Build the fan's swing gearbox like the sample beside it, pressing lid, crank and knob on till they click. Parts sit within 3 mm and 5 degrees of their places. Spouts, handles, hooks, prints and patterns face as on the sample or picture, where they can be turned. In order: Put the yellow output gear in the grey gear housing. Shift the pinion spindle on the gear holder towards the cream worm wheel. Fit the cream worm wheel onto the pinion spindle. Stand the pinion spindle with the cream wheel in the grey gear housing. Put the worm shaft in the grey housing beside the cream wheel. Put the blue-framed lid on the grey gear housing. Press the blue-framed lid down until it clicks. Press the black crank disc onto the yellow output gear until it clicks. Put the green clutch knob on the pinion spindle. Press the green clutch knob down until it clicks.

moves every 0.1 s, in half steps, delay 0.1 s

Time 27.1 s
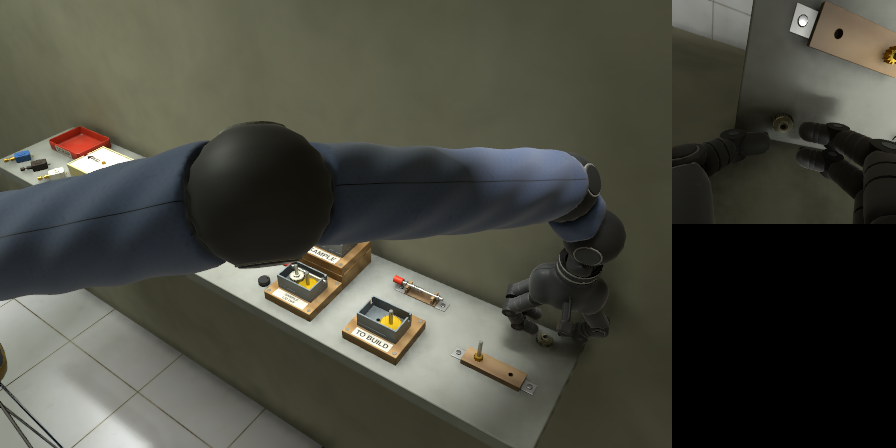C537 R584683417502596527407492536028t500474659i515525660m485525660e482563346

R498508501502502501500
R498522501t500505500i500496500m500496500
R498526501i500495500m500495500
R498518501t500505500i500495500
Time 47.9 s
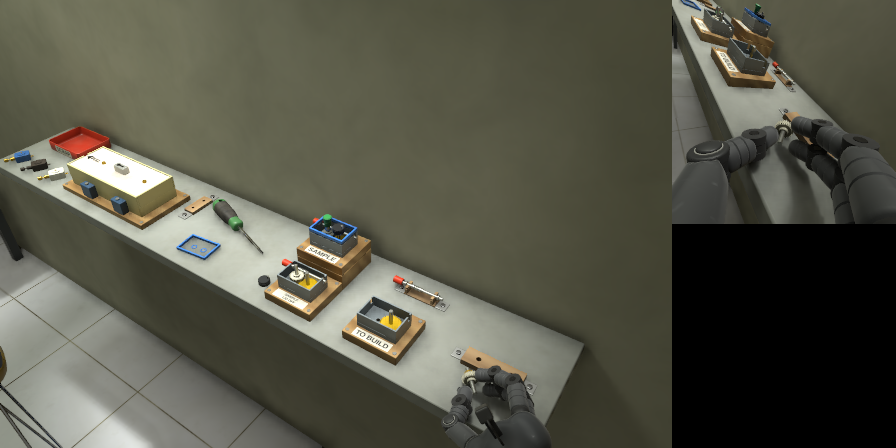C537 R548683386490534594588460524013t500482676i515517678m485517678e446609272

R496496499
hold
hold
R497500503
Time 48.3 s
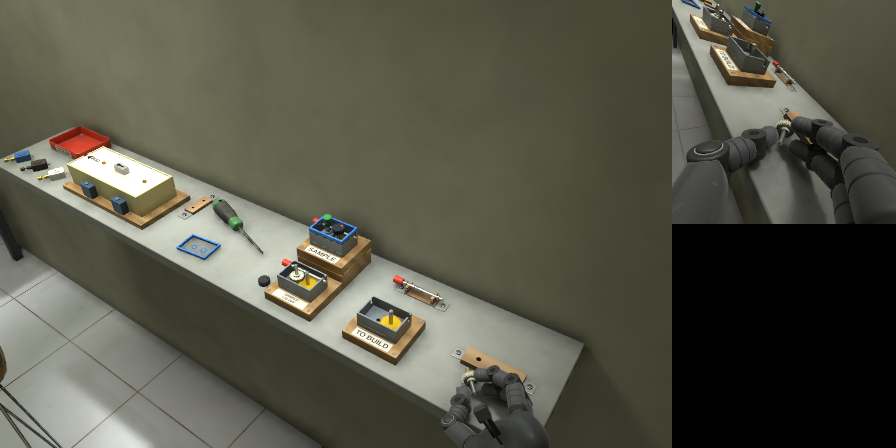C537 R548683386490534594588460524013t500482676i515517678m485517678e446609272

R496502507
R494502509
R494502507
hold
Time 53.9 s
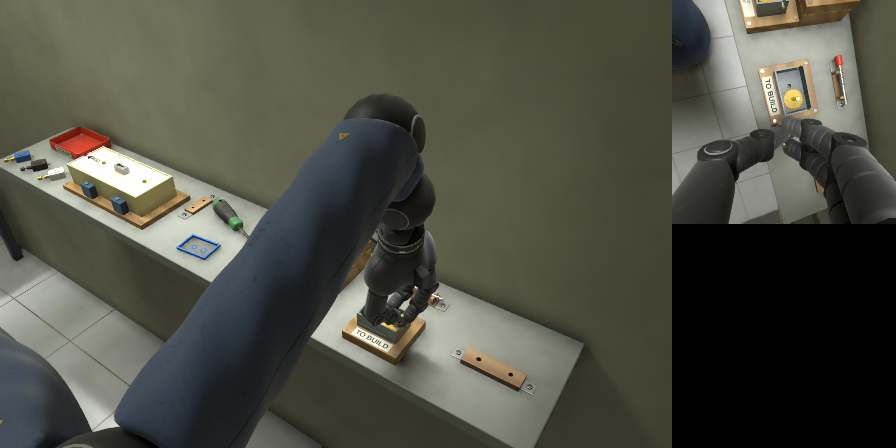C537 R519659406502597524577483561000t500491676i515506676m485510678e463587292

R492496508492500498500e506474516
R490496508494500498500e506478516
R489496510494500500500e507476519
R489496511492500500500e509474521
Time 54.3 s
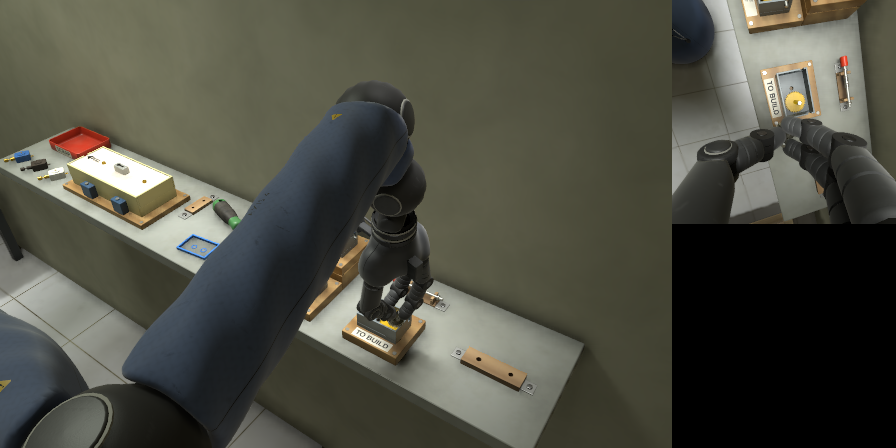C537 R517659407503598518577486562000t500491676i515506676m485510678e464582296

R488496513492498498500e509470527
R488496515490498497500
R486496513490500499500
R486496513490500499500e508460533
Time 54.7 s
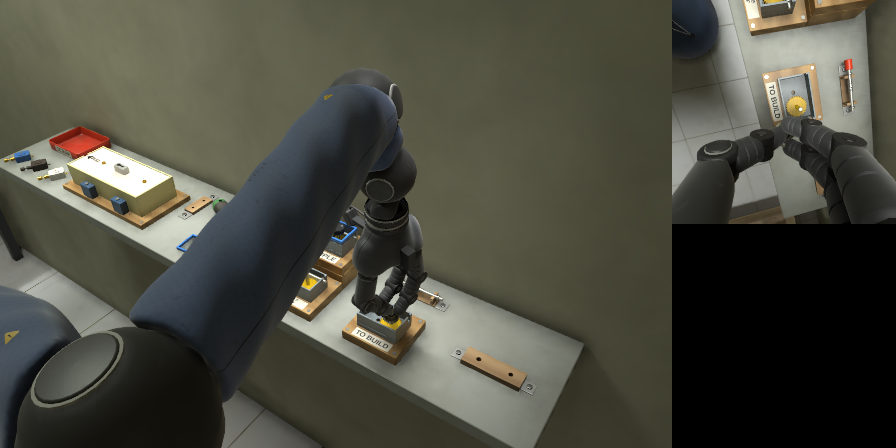C537 R515659410504599512576490564000t500491676i515506676m485510678e466574302

R488496513492500500500e505452536
R488496513492500500500e502448538
R486498513490498497500e502450540
R485498517490498497500e504450549
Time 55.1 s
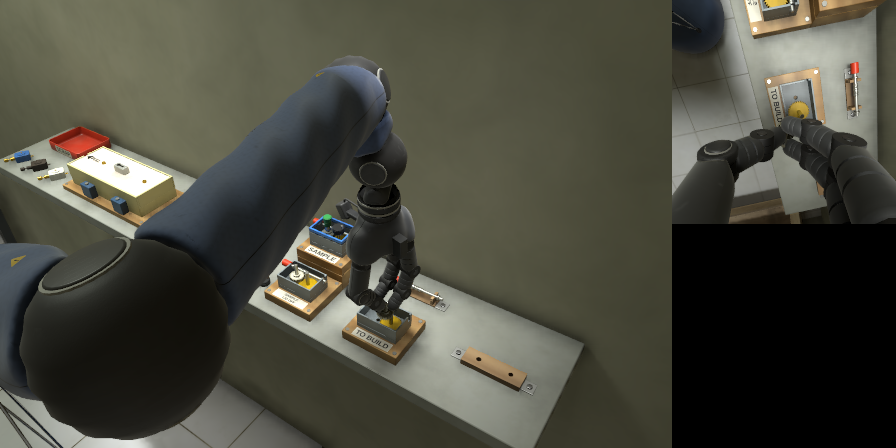C537 R513659413503600504577495564000t500491676i515506676m485510678e467562310

R487502524488500499500e504436569
R492504531484500500500e504424592
R491506535482498499500t500504499e505424607
R490506537484498500500t500506498i500499499m500491496e500432608
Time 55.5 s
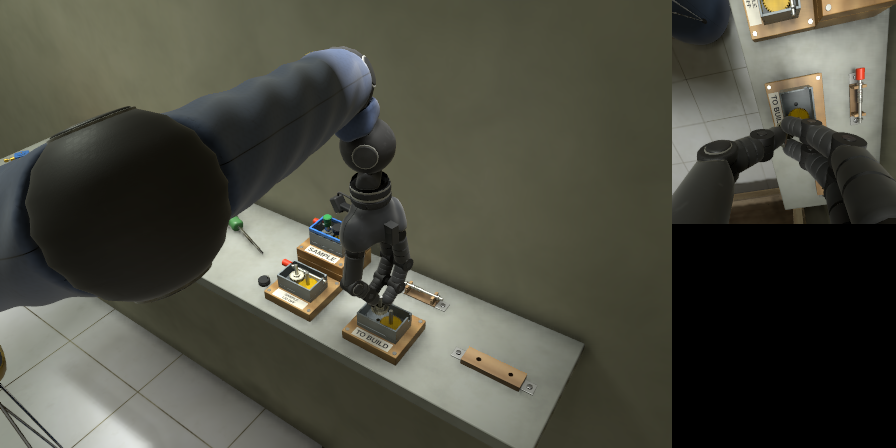C537 R511660417505600493576501565000t500491676i515506676m485510678e467546326

R492512531486498498500t500508497i500497498m500489495e499444603
R496520522488498499500t500509496i500496498m500488495e503464590
R499520512492500500500t500507497i500498499m500489495
Rt500505498i500499500m500490496
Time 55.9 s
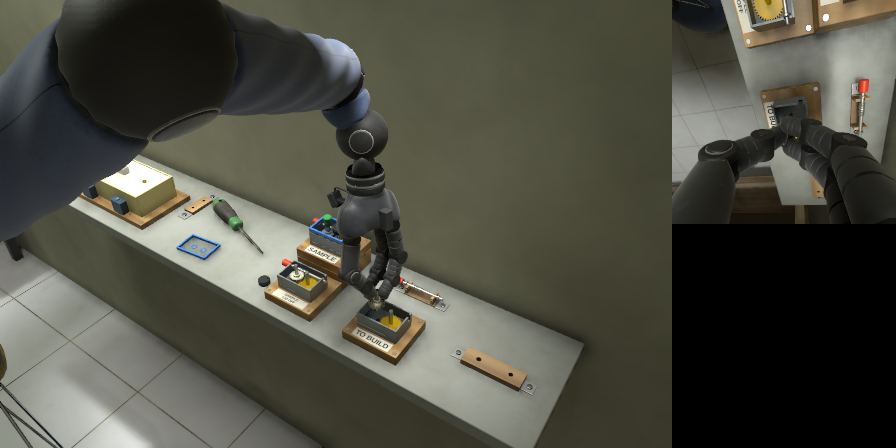C537 R510664424505598481575509566000t500492676i515505676m485510678e467532349

Rt500502499i500501501m500492497
hold
R496496501t500503499
hold
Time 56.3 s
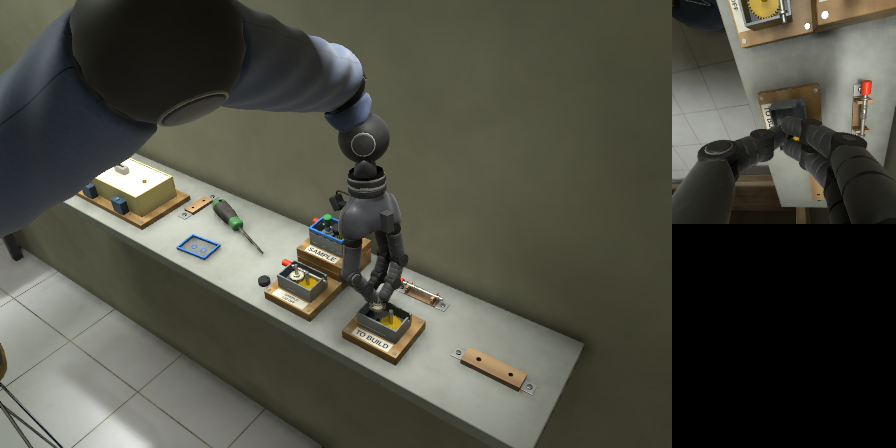C537 R510666424505598480575510565000t500491676i515506676m485509679e467532351

hold
hold
hold
R498496499499508498500
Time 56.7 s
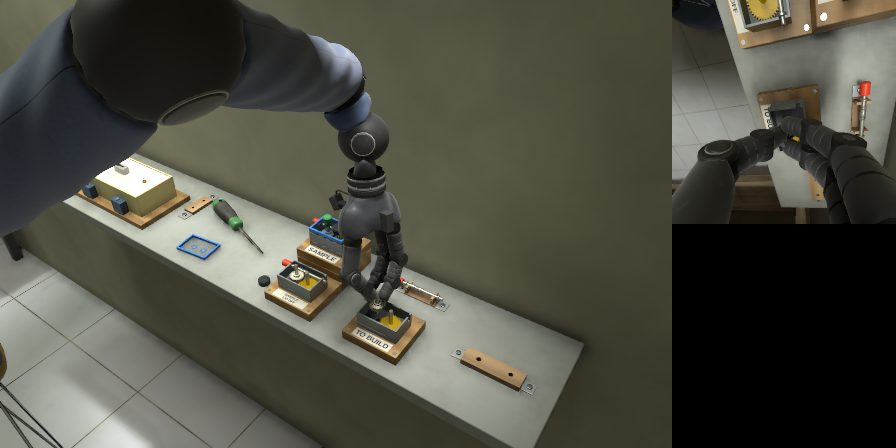C537 R510666425505598480575510565000t500490676i515506677m485509679e467532351

R498498499496522499500
R499502502496524499500
R499506502498514499500
R498508499
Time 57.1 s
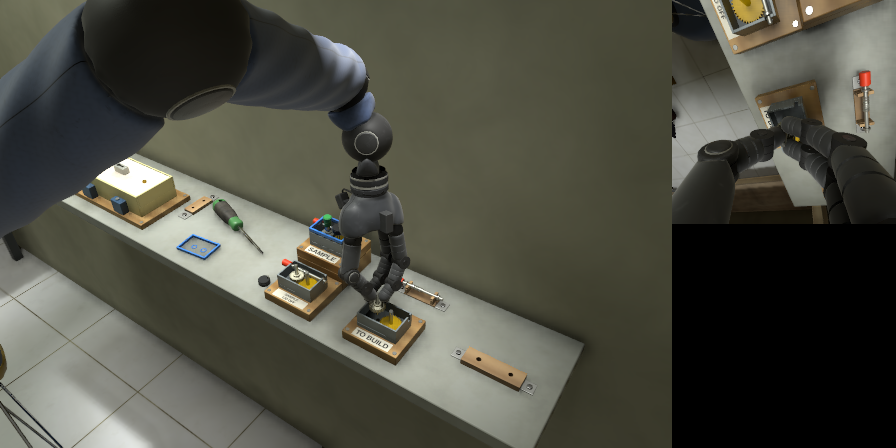C537 R511666425503597477583510555000t500490676i515506677m485509679e468533354

R499508498
R498508499
R496508499
R496508499
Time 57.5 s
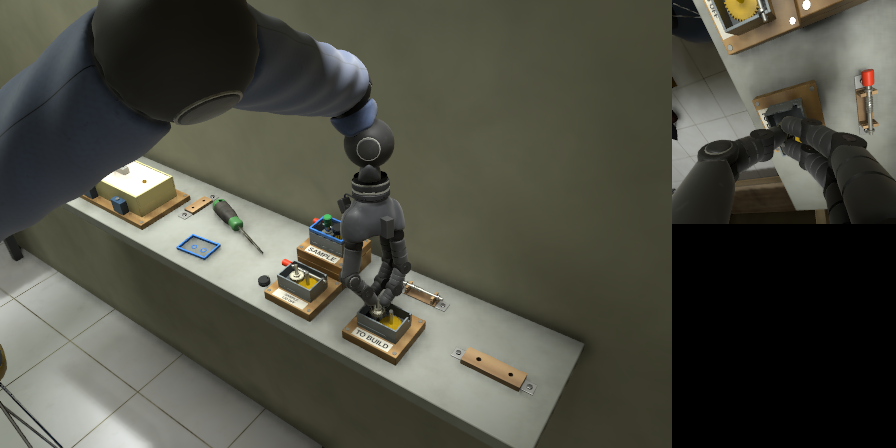C537 R511669425502597477584511554000t500490676i515506677m485509679e469534355

R498506499
R498506499
R496496499t500505498
Ri500499499m500492496
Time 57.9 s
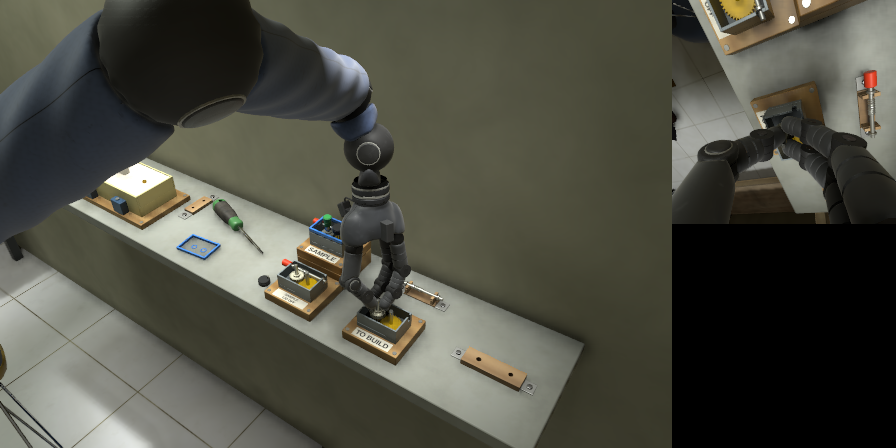C537 R511671425503597477584511554000t500490676i515506677m485509678e470535355

hold
hold
Rm500492497
hold
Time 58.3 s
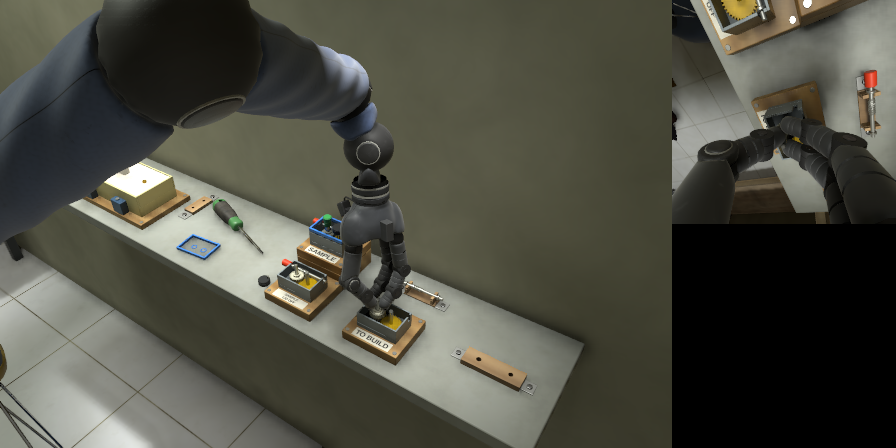C537 R511670425503597477583511554000t500490676i515505676m485509678e470535355

Rt500504498i500501500m500493497
R498496501505500497500
R498496501508500494500
R498496499507500496500
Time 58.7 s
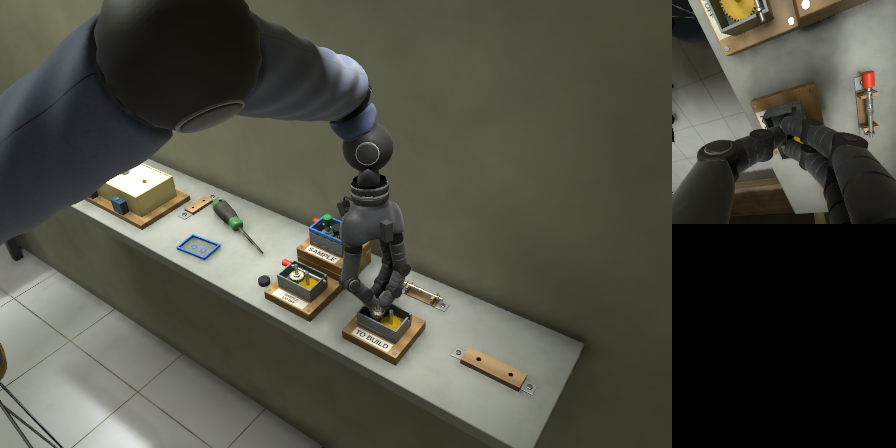C537 R511670425504598479584508554000t500490676i515506676m485509678e470535353

hold
hold
hold
R496496501
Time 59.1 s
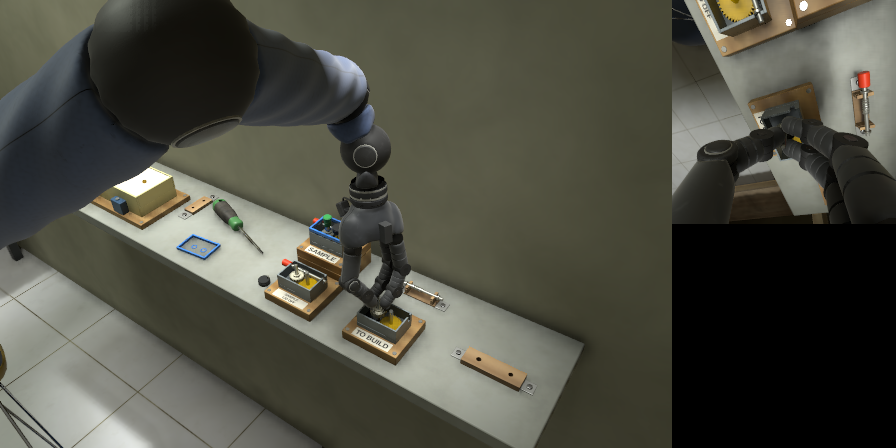C537 R511670425505598481584506554000t500490676i515506676m485509678e470536350

hold
R496496499499500498500
R498498499
R498500501
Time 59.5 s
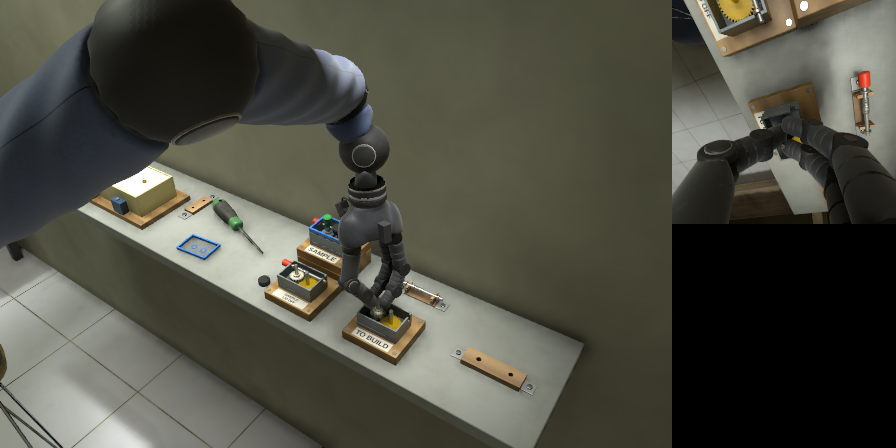C537 R511670425506598481584506554000t500490676i515506676m485509678e470536350

R498502501
R498504499
R496504499
R496504499
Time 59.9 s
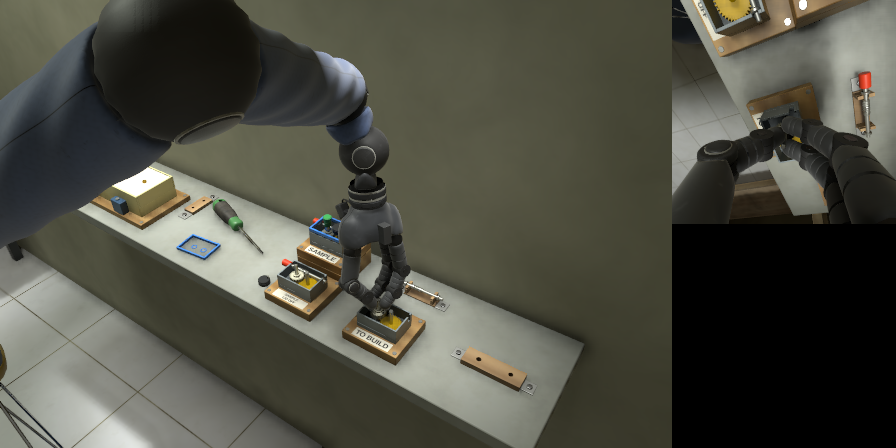C537 R511672425506598480584506554000t500490676i515506676m485509678e470536351

hold
hold
hold
R496498499
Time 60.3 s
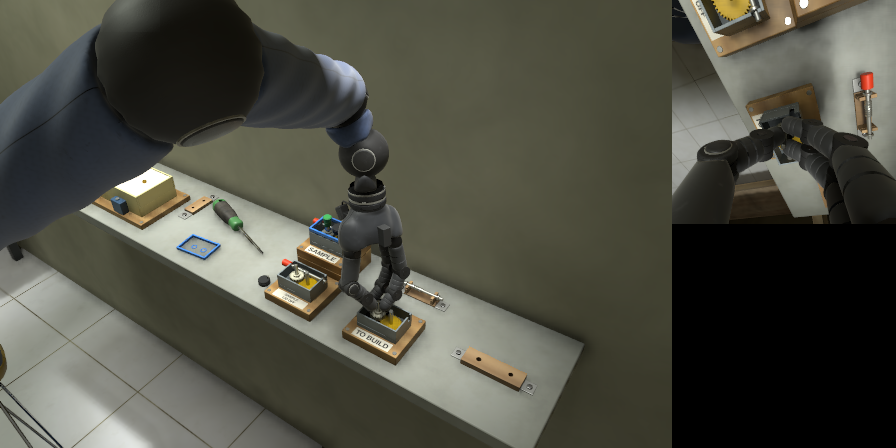C537 R511672425506598481584506554000t500490676i515506676m485509678e470537351

Rm500495498
Rt500501499m500498499
Rt500499500i500501500m500501500
Rt500498500i500503500m500502500
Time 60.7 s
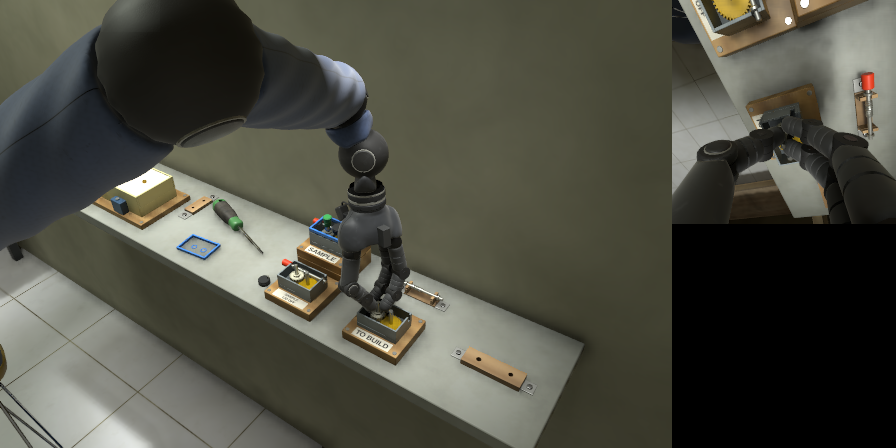C537 R511673425506598481584506554000t500490676i515506676m485510678e470537351

Rt500497500i500504500m500503500
Rt500497500i500502500
Ri500501500m500502500
Rt500498500i500502501
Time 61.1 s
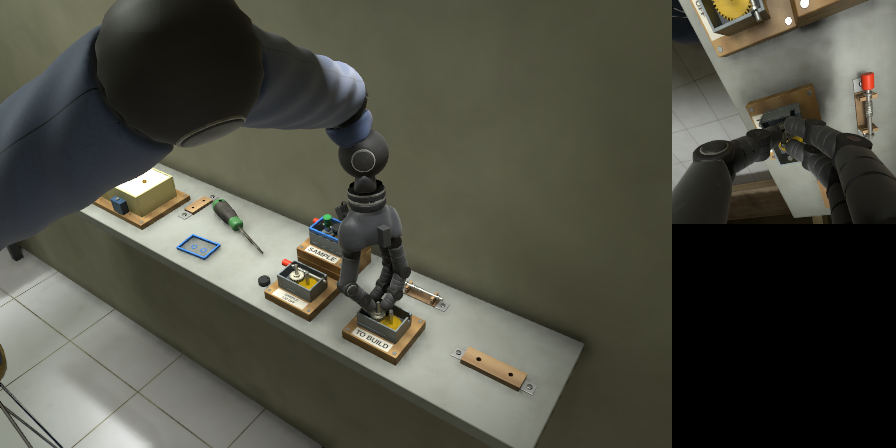C537 R511672425506598481584506554003t500486676i515509676m485513678e470537351

Ri500503502
R498486499i500504502
R498474499
R496468501
R496470501
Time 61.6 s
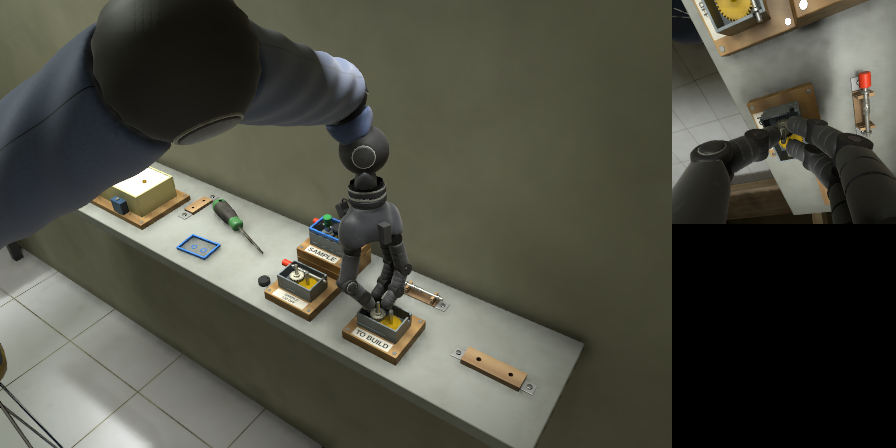C537 R511670425506598481584506554006t500485676i515513678m485514678e469536351

Ri500501500
R498492499
hold
hold
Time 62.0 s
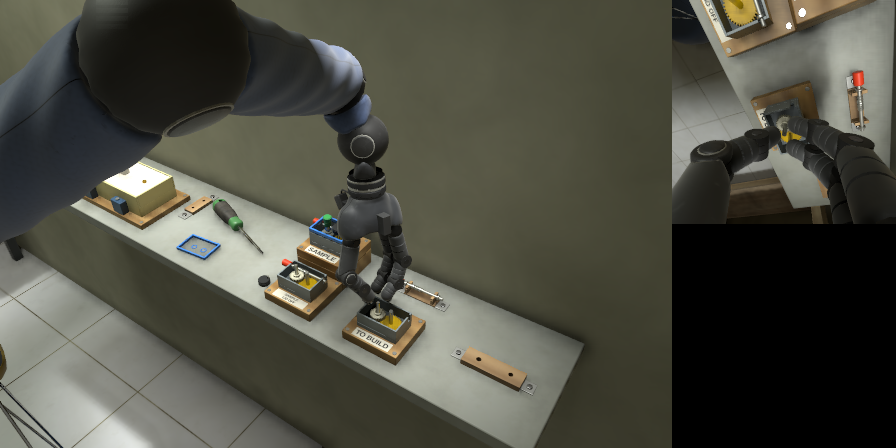C537 R511667425506598481584506554006t500485676i515514678m485514678e468534350

Rt500499501m500501500
Rt500489504i500511504m500511503
R496496499t500466508i500533507m500534507
Rt500443504i500552506m500551506
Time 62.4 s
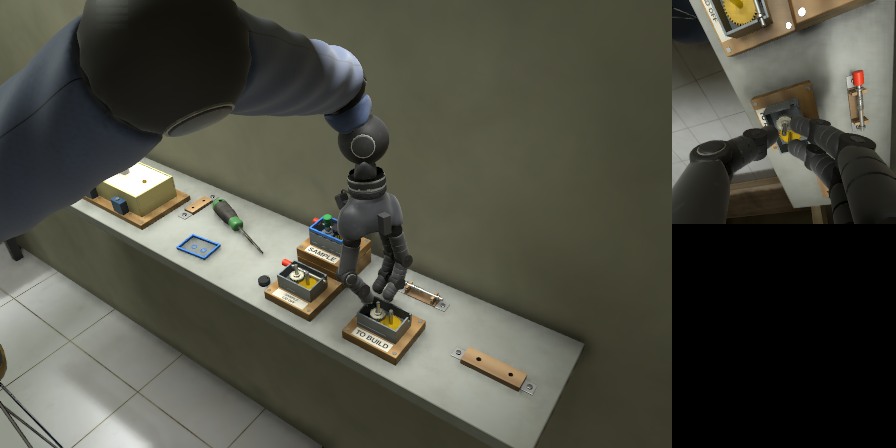C537 R511667425506598481584506554019t500478679i515520680m485520680e468534350

Rt500437496i500553499m500553499
Rt500459493i500542493m500543493
Rt500479494i500528493m500529493
Rt500490496m500516495
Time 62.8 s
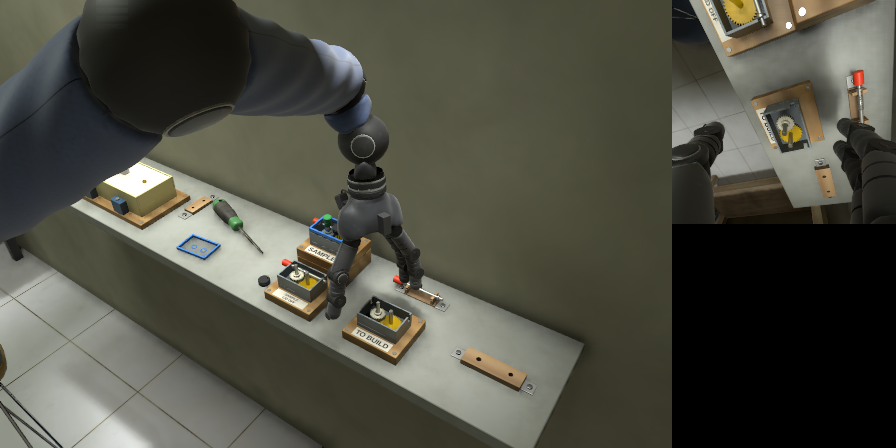C537 R511667425506598481584506554143t500414679i515579681m485580681e468534350

Rt500494498
R498496501500498500500t500503499i500497499m500498499
R506490508502486501500t500513500i500489499m500489499
R516486517502470499500i500489500m500488500
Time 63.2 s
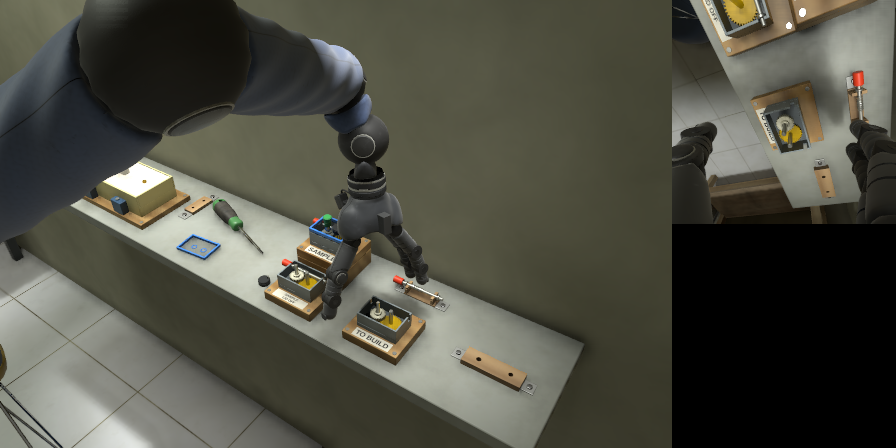C537 R511666426506598481583506556152t500411677i515586679m485587678e468534350

R521484522502456499500t500511500i500489500m500489500
R520484524502450499500t500508500i500489500m500489500
R521484522502448499500t500507500i500496500m500496500
R521488522504446501500t500506500i500496500m500496500
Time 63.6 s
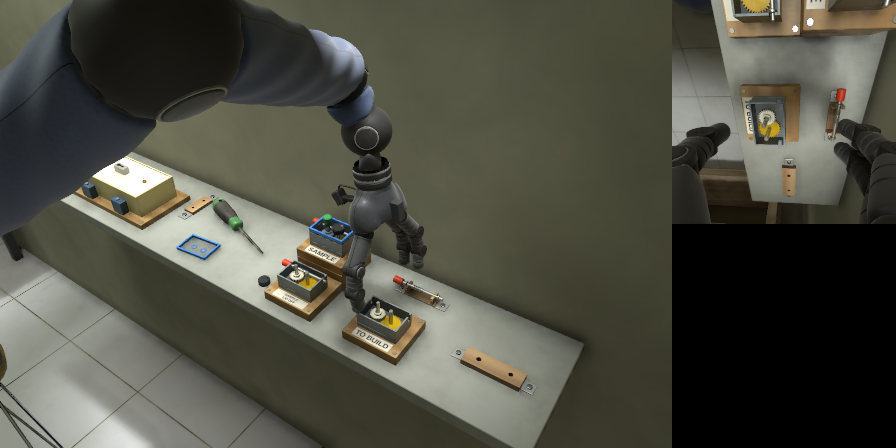C537 R516664431512598486560505580124t500425677i515571678m485572678e467532352

R519492522504446501500t500496500
R520496520504448499500t500500501i500493500m500493500
R520498520502448499500t500502500i500498500m500498500
R518500517502446501500t500505500i500498500m500497500
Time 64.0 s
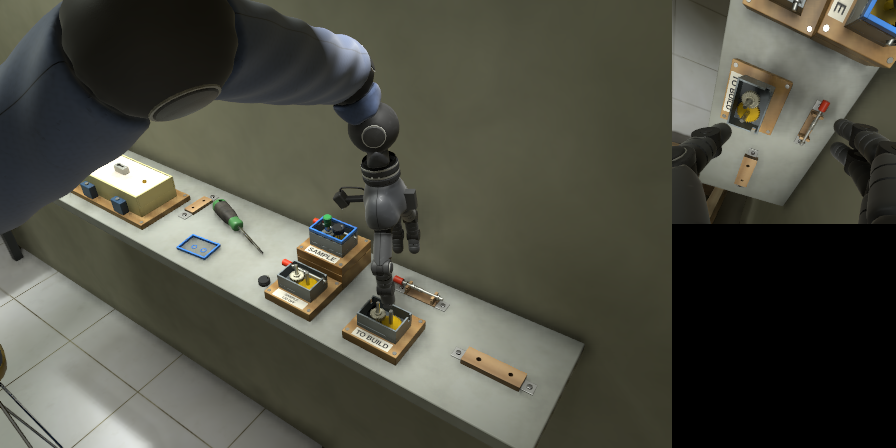C537 R521663435515599493524503597119t500426677i515567678m485568678e466531350

R518504519504446501500t500511500i500494500m500494500
R518508517504446501500t500500499i500499500m500499500
R517512515502448501500t500498499i500503500m500503500e508510502
R516514517502448501500e509510506
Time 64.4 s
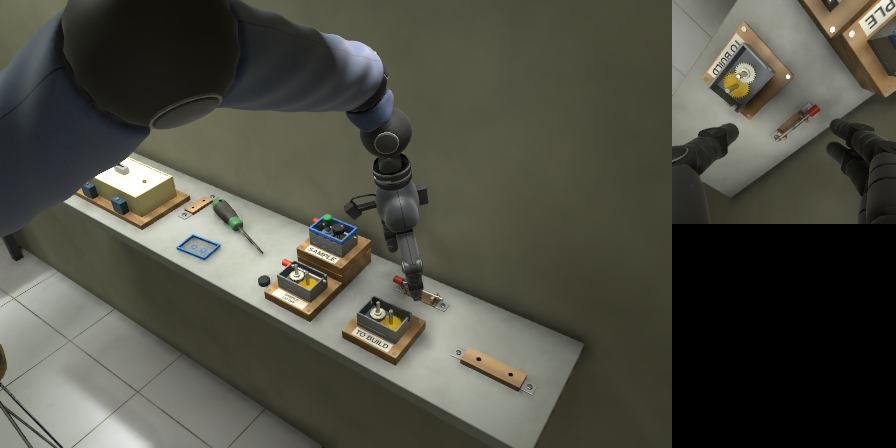C537 R526665440515599501483501598110t500433677i515564678m485565678e467532349

R516516517504446501500t500499500e511514507
R517520515503446503500e512516507
R517522515501448502500e516518517
R516524517501450502500e517518523
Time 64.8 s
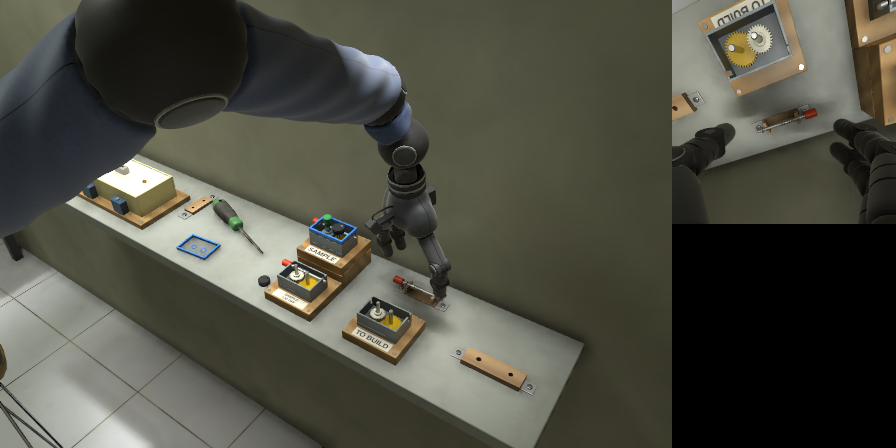C537 R530670443511599508445499584116t500430677i515568678m485569678e468533351

R511528513502460501500
R504528507502474501500
R499514502
R496502499501498498500
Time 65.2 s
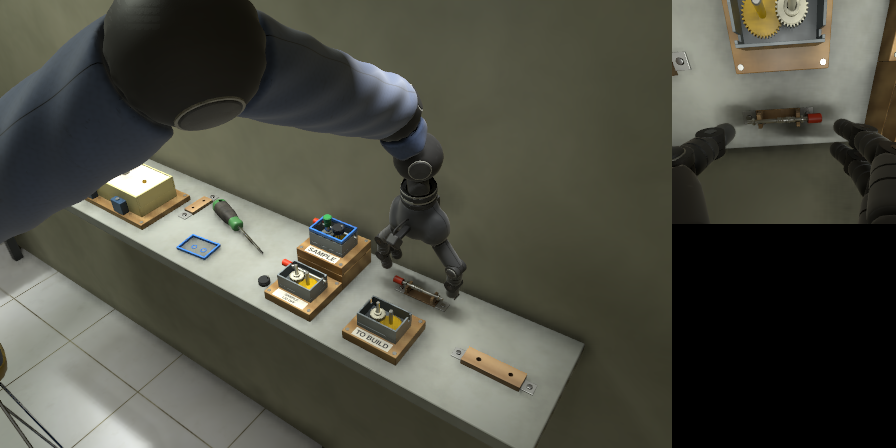C537 R533676446507599511425498567116t500430677i515568678m485569678e470536355

R496496499501500498500
hold
R498498499
R496506499
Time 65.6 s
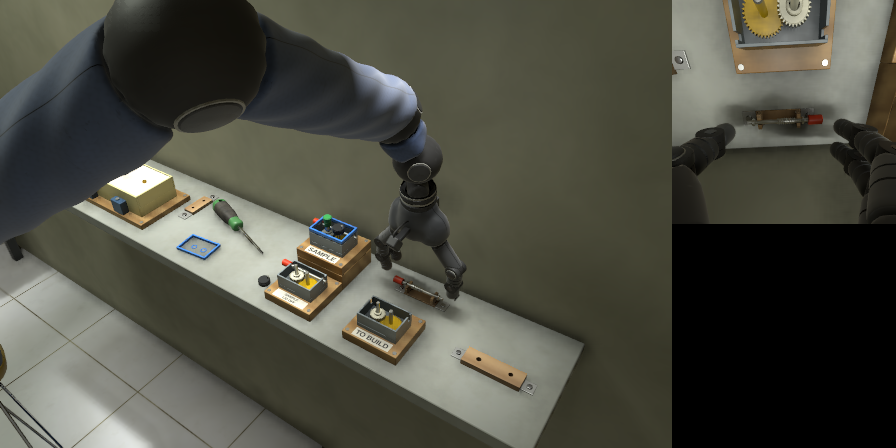C537 R533677446508599511425498566116t500430677i515568678m485569678e470536355

R496516499
R496522501
R498520501t500506500i500497500m500496500
R498518499499500498500t500513500i500489500m500489500
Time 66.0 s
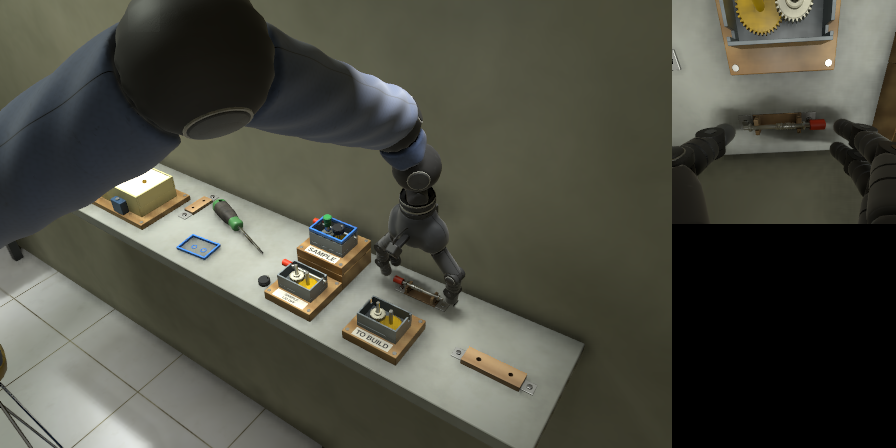C537 R532681446508599511425498567116t500430677i515568678m485568678e472538356

R498514499t500512500m500488500
Ri500490500m500490500
Rt500493500i500501500m500495500
Rt500496500i500498500m500499500
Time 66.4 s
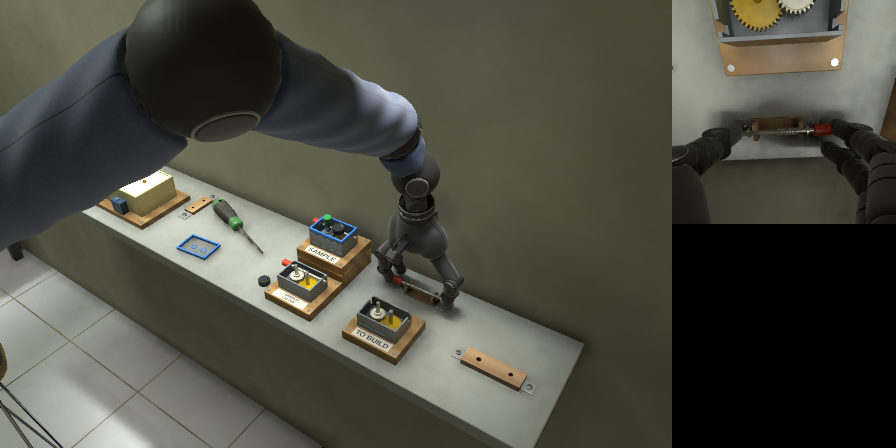C537 R533684446508599511425499567097t500439677i515562678m485556678e473539357

Rt500503500i500495500m500497500
Rt500514500i500487500m500491500
Rt500514500i500487500m500490500
Rt500513500i500486500m500491500
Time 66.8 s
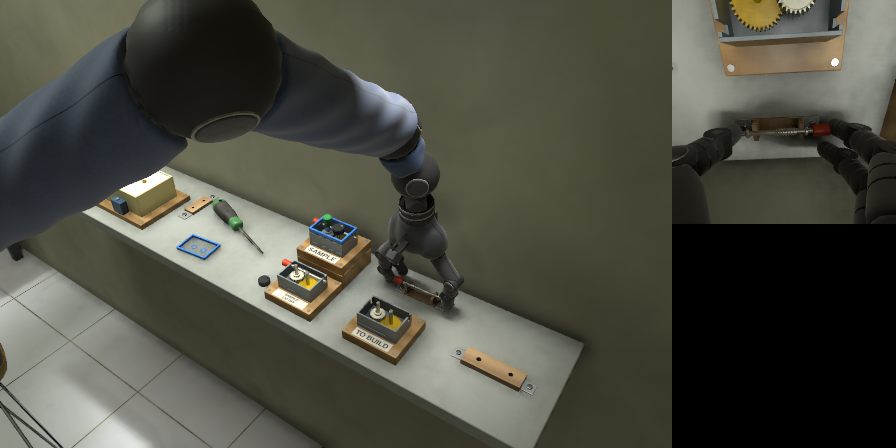C537 R533684446508599511425499567094t500439677i515560678m485550678e473539357

Ri500484500m500494500
Rt500513499i500483499m500496499
R496484499
R495472497t500511500i500485500
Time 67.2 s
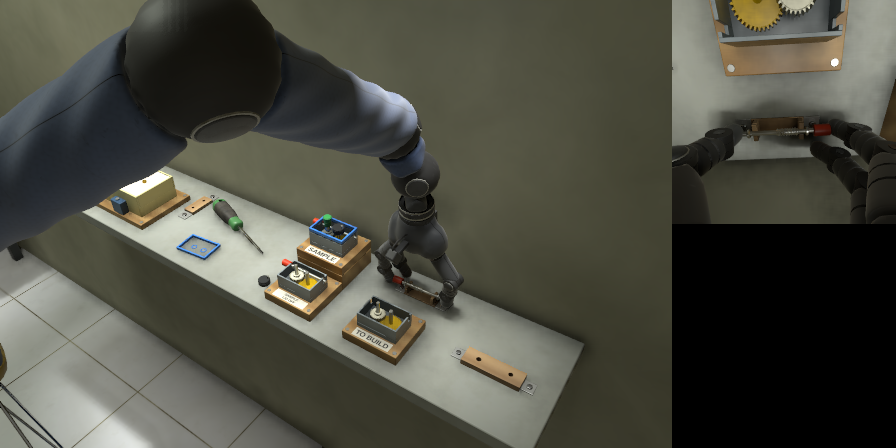C537 R533684446508599511425499567089t500440677i515561678m485543678e473539357

R485464486499500502500t500508500i500486500m500502500
R472462472495500505500t500506500i500487500m500504500
R459460454492500506500t500505500i500488500
R447462442490500508500i500489500m500503500
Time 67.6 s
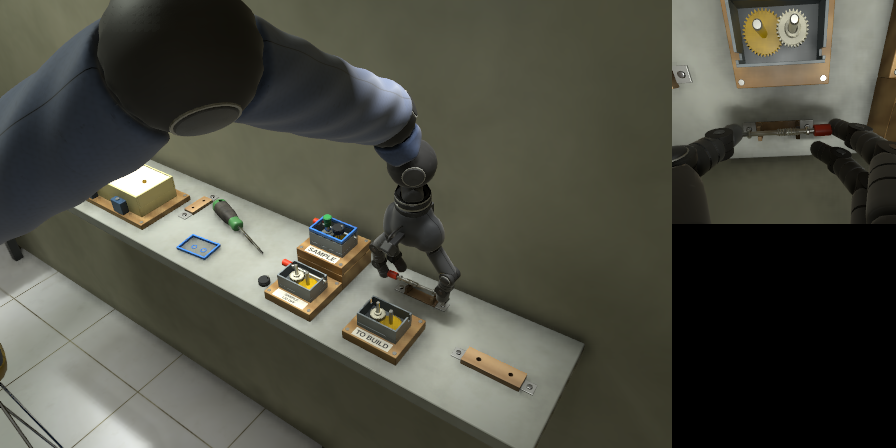C537 R529676442507599509425499567090t500440676i515561678m485545677e470536354

R444466439487500509500t500505500
R449472445487500509500m500502500
R465488462i500490500
R480504480495502503500
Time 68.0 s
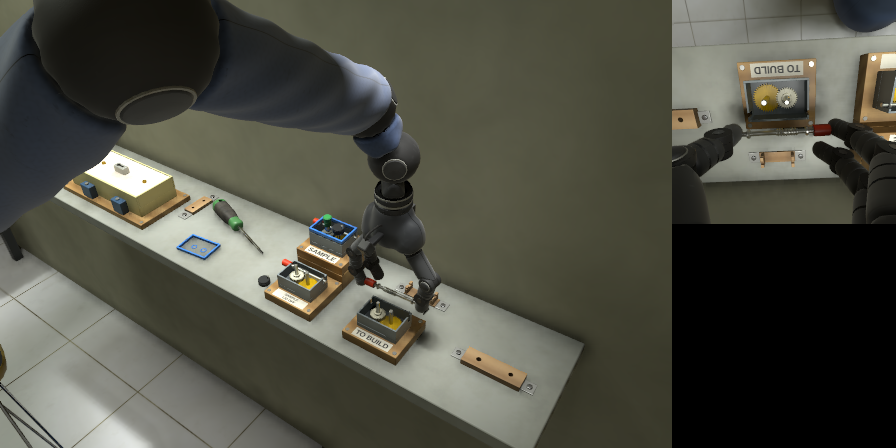C537 R518670430501600502425500567092t500439676i515561678m485547677e464530346

R490508491t500505500e505502512
R495502497498500501500
hold
Rt500505501m500501501
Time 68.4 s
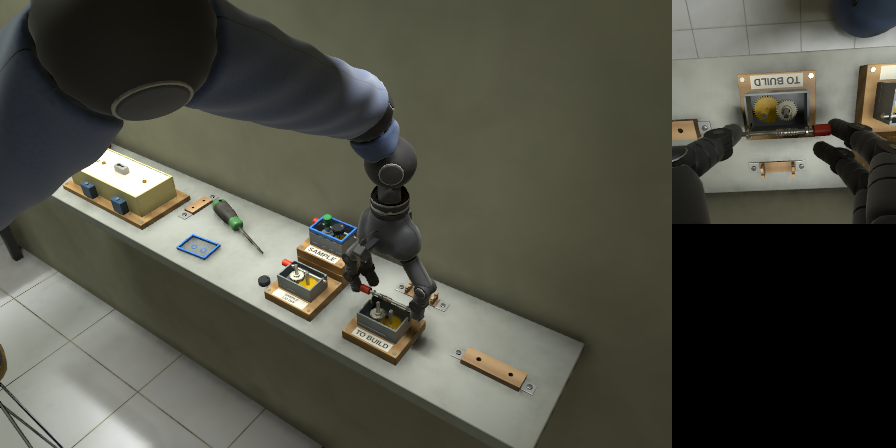C537 R517672428500600500426500567092t500439676i515561678m485547677e463529346

hold
R496500499i500491500
R495504497t500507500i500489500m500499500
R495506497t500511500i500486500m500496499
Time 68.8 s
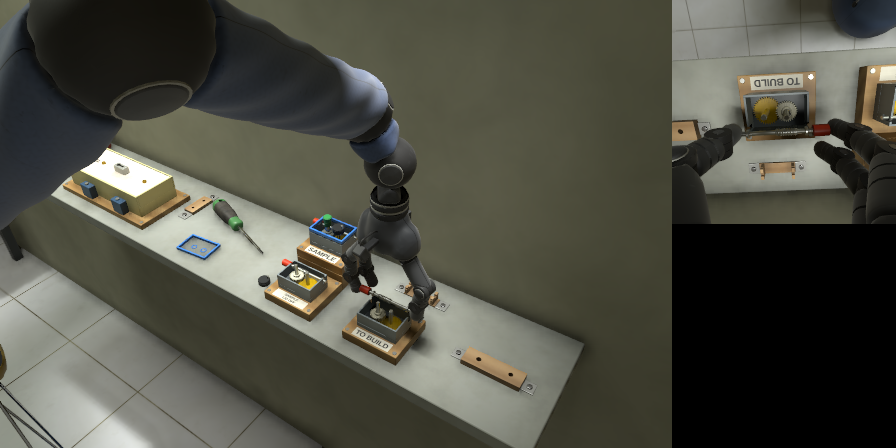C537 R516672428500600500426500567093t500438677i515560678m485548678e464529346

R496508499t500513500i500485500m500494499
R498508499t500513500i500484500
R498508499t500511500i500486500m500498500
R496508499t500509500i500487500m500501500
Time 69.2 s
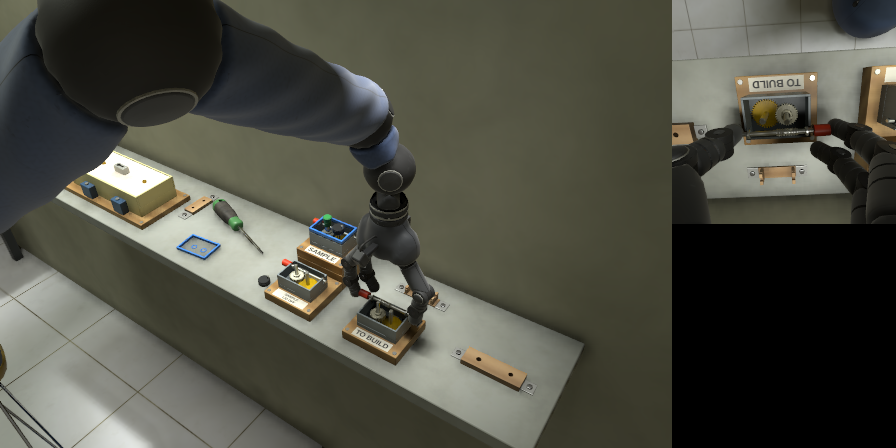C537 R516675427500600500426500567090t500440677i515560678m485543677e464530346

R496508499t500508500
R496508499t500507500i500488500m500502500
R496508499
R496504499m500502501
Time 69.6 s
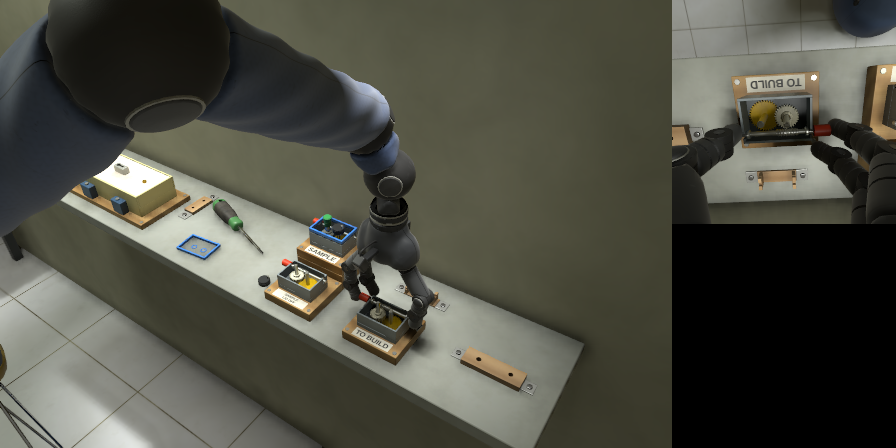C537 R516677427500600500426500567090t500439677i515560678m485544677e465531347

Rt500507500i500489500
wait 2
Rt500504500i500494500
Rt500501500i500499500
Rt500499500i500501500m500501500
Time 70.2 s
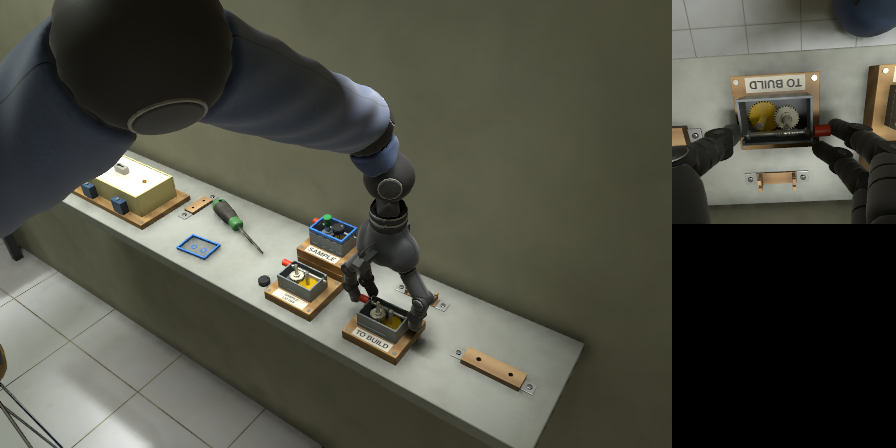C537 R516678427500600500426500567092t500439677i515561678m485546678e466532347

Rt500497500i500502500m500503500
Rt500496500i500503500m500505500
Rt500493500i500507500m500511500
Rt500492500i500509500m500520500
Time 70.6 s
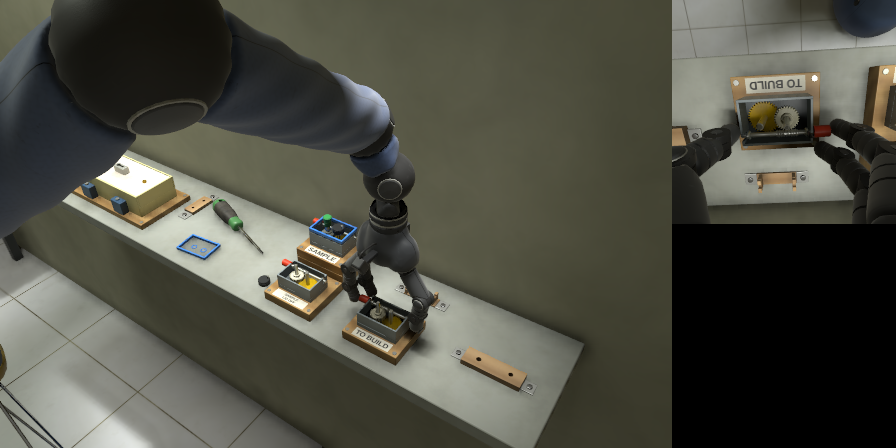C537 R516678427500600500426500567099t500436677i515564678m485550678e466532347

Rt500495500i500505500
Ri500500501
Ri500498500
hold
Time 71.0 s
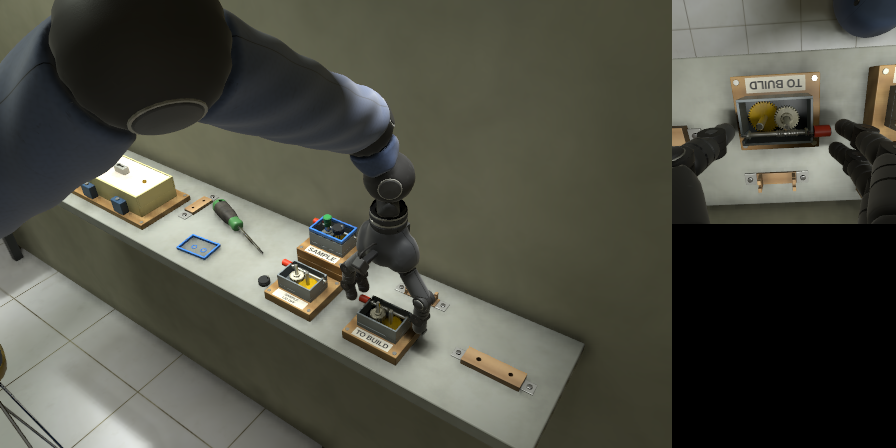C537 R516678427500600500426500567116t500430677i515569678m485568678e466532347

hold
R496490499
R496476499
R496464501
R493456502
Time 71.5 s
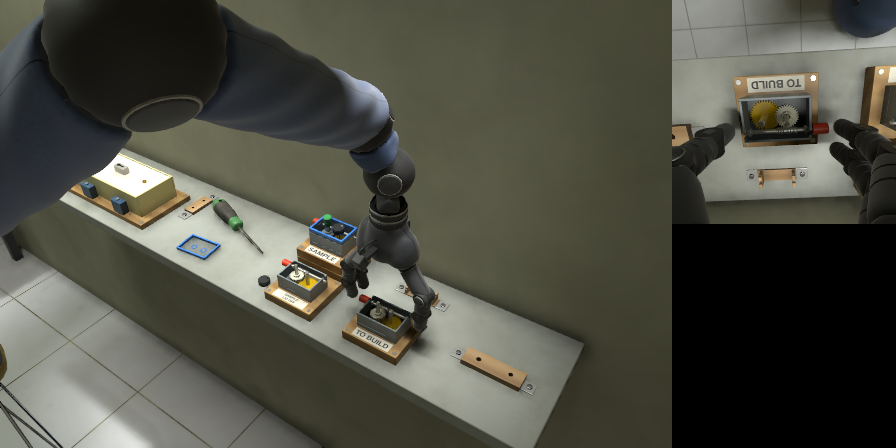C537 R516675427500600500426500567116t500430677i515568678m485568678e465531346

R478454511500492500500
R452456526500480500500
R427466541500470500500t500508500i500492500m500493500
R412478551500464500500t500513500i500487500m500488500e484472529
